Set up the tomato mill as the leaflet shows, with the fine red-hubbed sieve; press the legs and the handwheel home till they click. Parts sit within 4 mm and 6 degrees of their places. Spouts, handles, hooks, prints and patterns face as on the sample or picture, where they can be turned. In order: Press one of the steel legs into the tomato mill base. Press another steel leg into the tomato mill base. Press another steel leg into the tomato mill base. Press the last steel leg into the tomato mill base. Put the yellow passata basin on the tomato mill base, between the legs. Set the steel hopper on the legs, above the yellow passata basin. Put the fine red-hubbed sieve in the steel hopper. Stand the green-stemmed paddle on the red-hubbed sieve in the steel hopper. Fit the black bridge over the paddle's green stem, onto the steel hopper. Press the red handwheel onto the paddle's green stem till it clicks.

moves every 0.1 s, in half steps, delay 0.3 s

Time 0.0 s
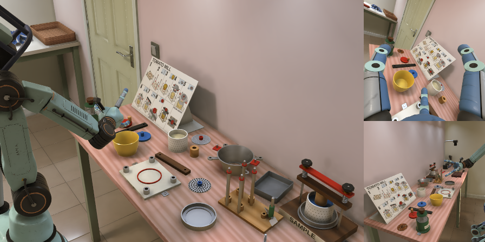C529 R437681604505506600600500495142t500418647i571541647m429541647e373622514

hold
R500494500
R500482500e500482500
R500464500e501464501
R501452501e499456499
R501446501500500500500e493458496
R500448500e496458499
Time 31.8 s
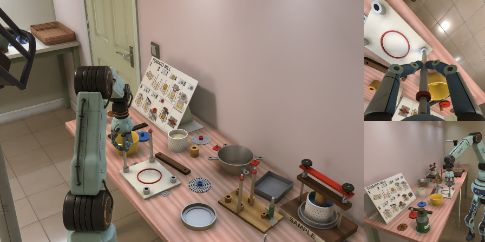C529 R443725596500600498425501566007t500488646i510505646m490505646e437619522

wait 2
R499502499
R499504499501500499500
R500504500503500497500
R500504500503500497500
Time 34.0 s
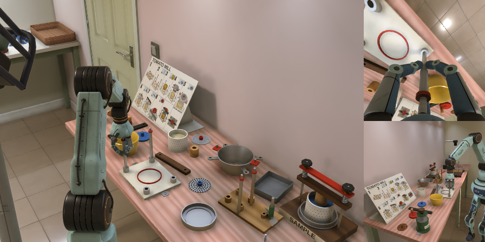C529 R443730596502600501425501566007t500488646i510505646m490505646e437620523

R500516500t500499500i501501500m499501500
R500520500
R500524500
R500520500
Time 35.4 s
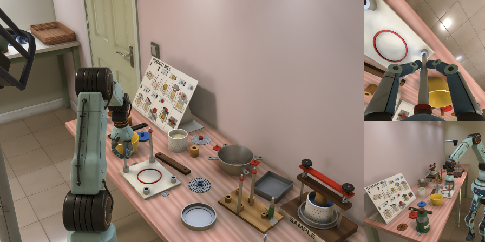C529 R443734596502600501425501566010t500486646i511506646m489506646e437622526

hold
Rt500501501
hold
Rm500500501
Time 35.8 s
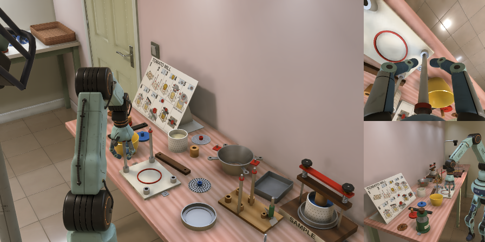C529 R443734596502600500425501566030t500476646i520511646m480511646e437622525

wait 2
R500488500
R500468500
R500444500
R500424500
R500410500
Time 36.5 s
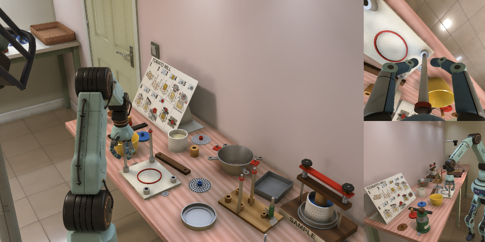C529 R443733596502600501425501566031t500477647i521512646m479512647e437621525

R504400499
R515400490503502500500
R532408481507502498500
R555430467513502496500
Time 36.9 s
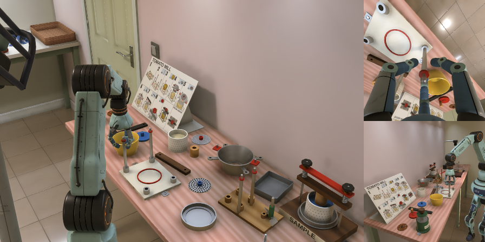C529 R443718596502600501425501566031t500477647i521512646m479511647e437616518

R574458455517504494500
R585482446521504493500
R590498445520504491500
R590504445515504493500
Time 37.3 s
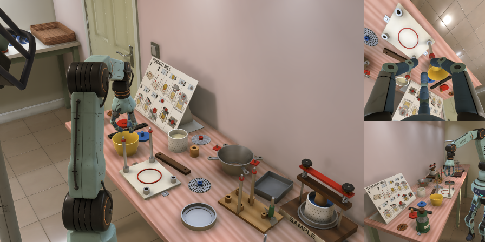C529 R450698592503600507426498567031t500477647i521512646m479511647e438610506

R592504445513504493500
R590504445510504493500
R590504445507504493500
R590506448503506491500
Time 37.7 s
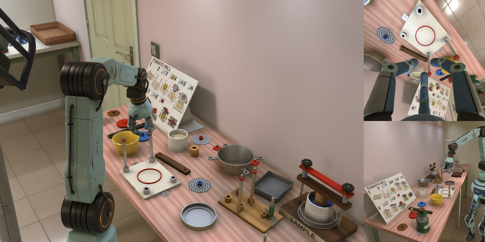C529 R472697579509597522428491569031t500477647i521512646m479511647e439604489

R590506448500506492500
R591504446497506494500
R592504445494506494500
R590504448494504494500
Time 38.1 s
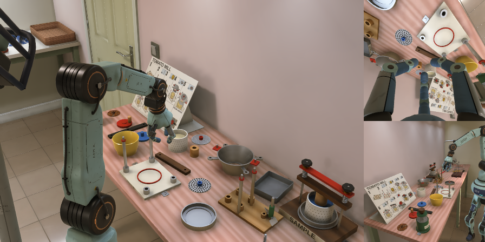C529 R489697569514595526430491570031t500477647i521512646m479511647e439603485

R588506449494504497500
R592506448492506500500
R591506449489506503500
R592504448489504506500
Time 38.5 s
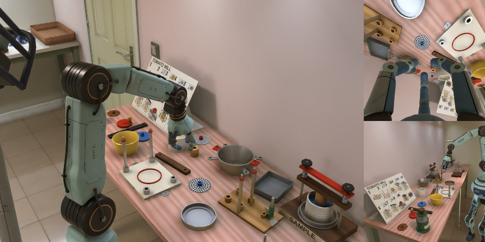C529 R509698558518596524432495573031t500477647i521512646m479511647e443603486

R591504449487504510500
R591506449485506513500
R590506450483504514500
R584508453485504513500
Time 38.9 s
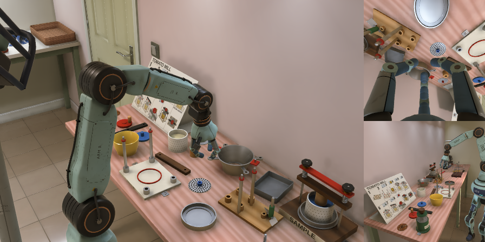C529 R532699544515598515435498576031t500477647i521512646m479511647e457607492

R574510458487504513500
R550514471490502510500
R531516483493502504500
R513510493
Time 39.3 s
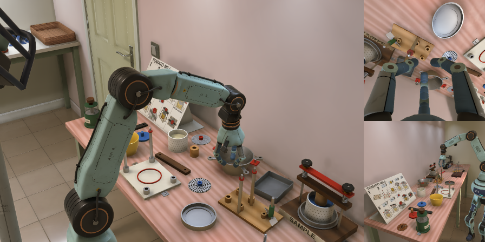C529 R548700535505600505437499578031t500477647i521512646m479511647e471613496

R503502497500500500500
hold
hold
hold
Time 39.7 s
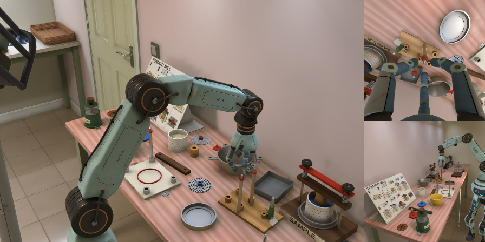C529 R556703530500600500438500579031t500477647i521512646m479511647e480617497

R501504504
R502508507499500499500
R501518504
R500528503
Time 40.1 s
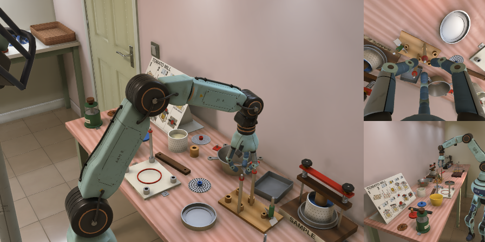C529 R556703530500600500438500578031t500477647i521512646m479511647e480617497

R500542500
R500556500
R500566500
R499568499
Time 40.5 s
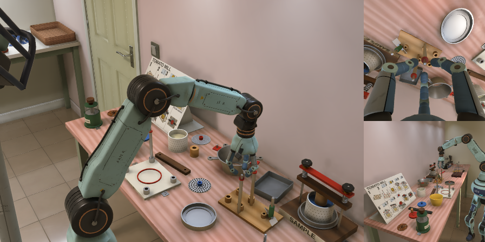C529 R557708531501600500438501578031t500477647i521512646m479511647e481618498

R499564499
R500558500
R500542500500500500500
R499530499
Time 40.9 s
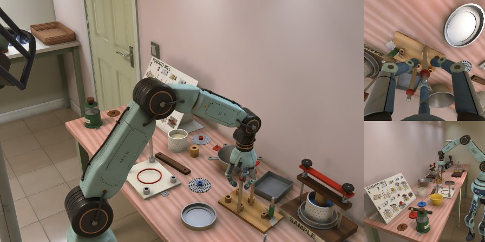C529 R556724531500600500438501578031t500477647i521512646m479511647e485622501

R500514500
R500504500
hold
hold
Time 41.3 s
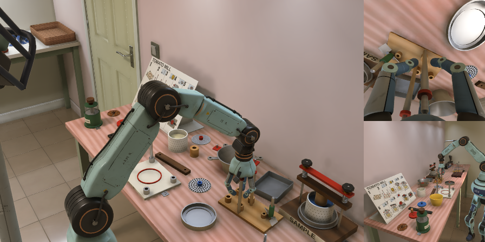C529 R556731531500600499438501578031t500477647i521512646m479511647e487625502

hold
R501500501t500512500i490495501m511494500
hold
R500500503t500506499i490494500m508496499
Rt500504499m505497499
R500500500t500504498i495497497m505497497
Rt500508497i492496495m509495495
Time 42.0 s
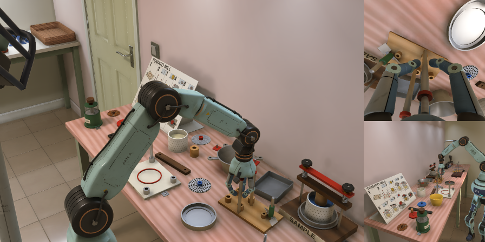C529 R557731531500600500438501578013t500487647i514508648m487507648e488625502

Rt500508497i491495495m509495495
Rt500507497i492495495
Rm508496496
Rt500506498i493496496
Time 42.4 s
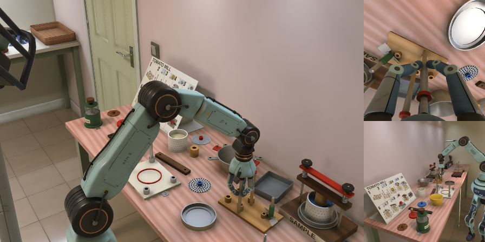C529 R557731531500600500438501578009t500488646i511506647m489506647e488625502

hold
Ri494496496
Rt500505497m507496496
Ri495496497m506497497
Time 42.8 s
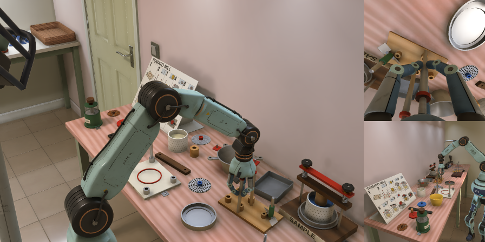C529 R557731531500600500438501578008t500489646i511506646m489506646e488625502

R500498500t500504498
R500484500
R500466500t500505497i493496496m507496496
R499442501t500506497
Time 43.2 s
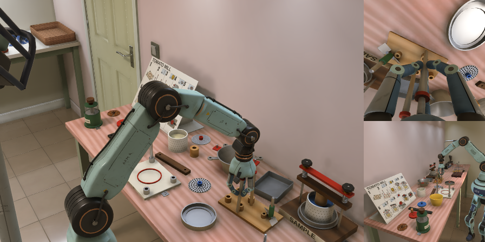C529 R557731531500600500438501578008t500489646i511507646m490506646e488625502

R494426506m508496496
R473424519504500496500t500507497i491495495m510495495
R451432536508500489500t500509496i489494494m511494494
R429458551511500486500i489493494m512493494
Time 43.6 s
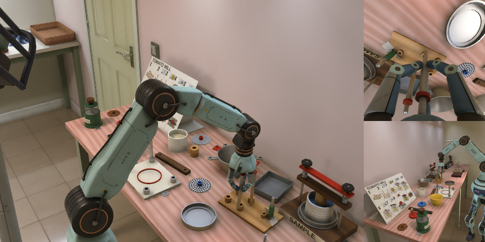C529 R557724531501600500438501578008t500489646i511507646m490506646e485622501

R418484559513500487500
R413498564510500490500
R416500564507500496500t500508496i491495495m510494494
R415502565506500500500
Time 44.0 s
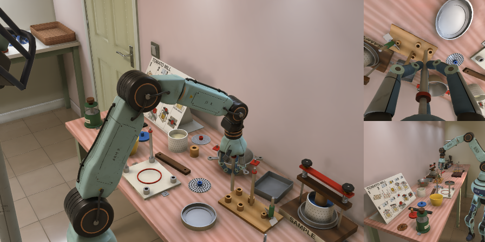C529 R547710539508600505438501579007t500489646i511507646m490506646e472614498

R416502564503500503500t500507497i492496496m509495495
R416510564500500506500
R418518565497500509500
R420528562494498509500i493496496m508495495
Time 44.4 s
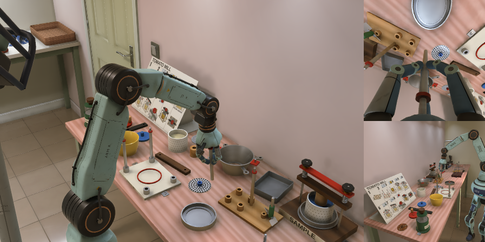C529 R526710554513599511438499579007t500489646i511507646m490506647e457609499

R422534561492498511500t500506497i493496497
R432538553489500512500m508496496
R441538546490500510500
R455530535493500507500t500505498i494497497m506497497
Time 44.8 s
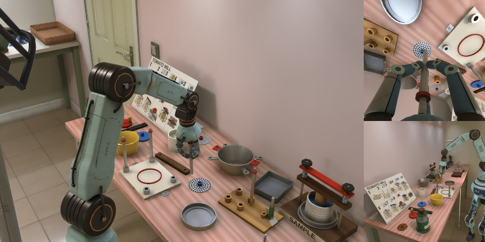C529 R510714566508599508438499578008t500489646i511507646m490506647e455610503

R471520525494500506500t500504498i496498498m505497497
R486510512
R496502504500500503500t500503498
hold
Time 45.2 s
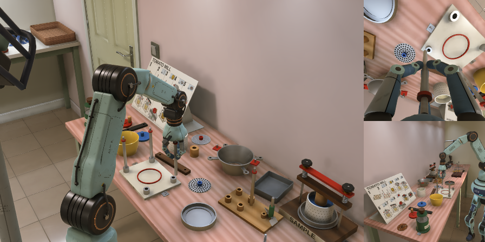C529 R496721576502600501438501579008t500489646i511507647m490507647e455615512

R501500499i495497497
Rt500505498i494497497m506496497
Ri493496497m507496497
Rt500506497m508496496
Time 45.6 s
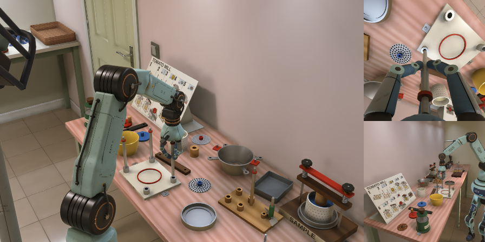C529 R494723578500600499438500579009t500489646i512507647m490507646e456616514

hold
Ri494497497m507496497
R500504500t501504498
R500508500
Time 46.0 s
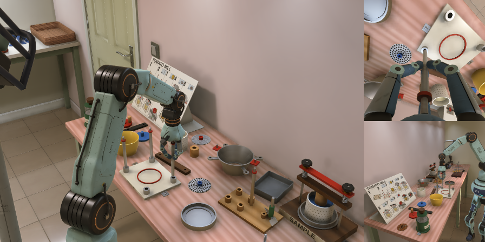C529 R495723578500600500438500579008t500489646i511507647m490507647e456616514

R500510500500500497500m506496496
R500510503m506497496
R499510501i495497497
R500510500i494497497m507497497
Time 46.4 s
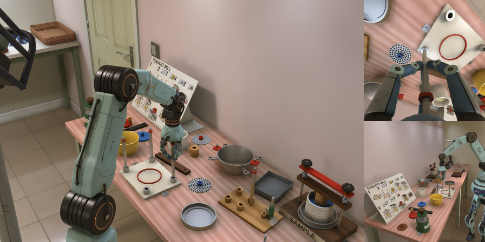C529 R495724578500600499438500579008t500489646i511507647m490507647e456617515

R500510500t501506497i492496496m509495495
R500510500t501508496i490495495m511494494
R500508500t501508496
R500508500
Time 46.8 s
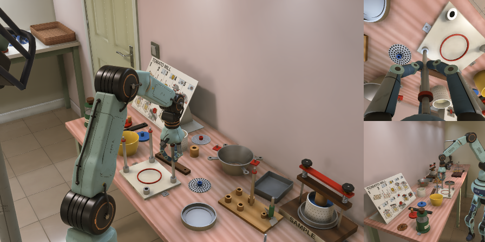C529 R495726578501600499438501579008t500489646i511507647m490507646e456617516

R500510500t501507497
R500510500
R500508500
R499508499t501505498i494497497m507496497
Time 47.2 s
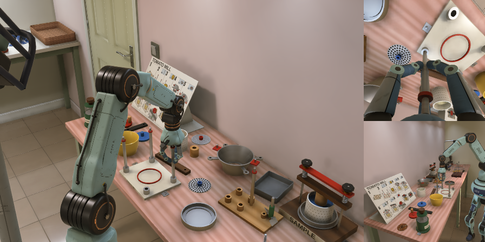C529 R495728578501600500438501579008t500489646i511507647m490507646e457618516

Rt501504498i495497498
R500502500
Ri494497497m507497497
Ri494497497m506497497
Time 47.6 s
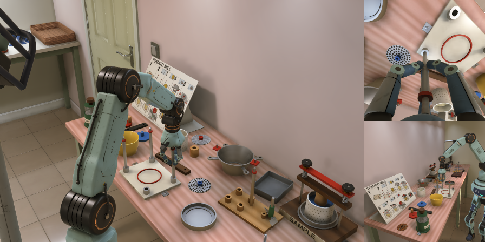C529 R494730578501600499438501579008t500489646i511507647m490507647e457619517

Rt500503499i496498498m504498498
R500506500t500501499i499499499m501499499
R501512499t500499500i501501500m499500500
R500516500t500497500i502501500m498501500
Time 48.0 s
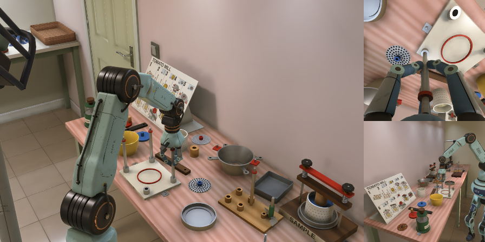C529 R495730578501600500438501579008t500489646i511507647m490507647e457619517

R500520500
R500518500
R500516500
R499518499
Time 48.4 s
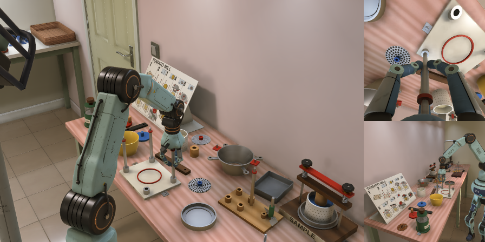C529 R495732578501600500438501579011t500488646i513508647m489508647e458619518

R499522499i500499500m499499500
R500522500
hold
Rt500499500
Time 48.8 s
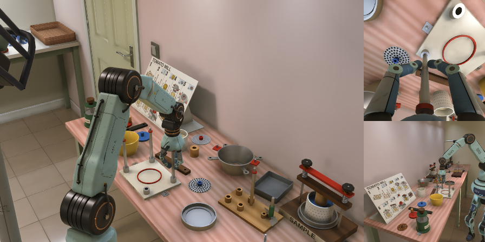C529 R495734578501600500438501579014t500486646i513508647m488508647e458620519

hold
R500518497t500494500i504502499m495503499
R500510497t500492500i507504499m493504499
R500502497i506504500m493504500
R500500500t500496500
